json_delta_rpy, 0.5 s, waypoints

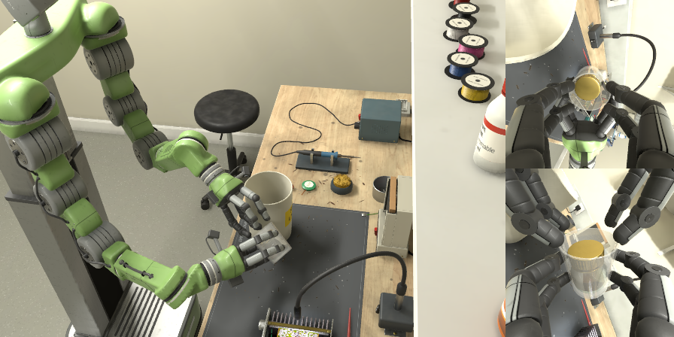R 640 -225 148, 74 67 -7, 38 -33 86, 58, tips 18 -37 147, 18 37 146, -18 35 146, -18 -36 146. L 596 -193 179, 74 -45 -50, 42 -26 87, 42, tips 19 29 146, 18 -29 146, -18 -30 146, -18 29 146. Camera 829 -1018 1119, -20 72 -66, 97 22 -6

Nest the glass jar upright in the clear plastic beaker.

{"right": {"position": {"x": -0.1, "y": 0.1, "z": 0.6}, "grip": 0.34, "thumb": {"thumb_x": 0.0, "thumb_y": 12.2, "thumb_z": -2.3}, "index": {"index_x": 0.0, "index_y": -18.2, "index_z": -3.0}, "middle": {"middle_x": 0.0, "middle_y": -17.5, "middle_z": -3.5}, "ring": {"ring_x": 0.0, "ring_y": 16.2, "ring_z": -3.4}}, "left": {"position": {"x": -10.0, "y": 5.6, "z": 8.3}, "thumb": {"thumb_x": -0.5, "thumb_y": -0.6, "thumb_z": 0.6}, "index": {"index_x": 0.0, "index_y": -1.1, "index_z": 0.1}, "middle": {"middle_x": 0.0, "middle_y": 1.2, "middle_z": 0.7}, "ring": {"ring_x": 0.0, "ring_y": -0.1, "ring_z": -0.1}}}
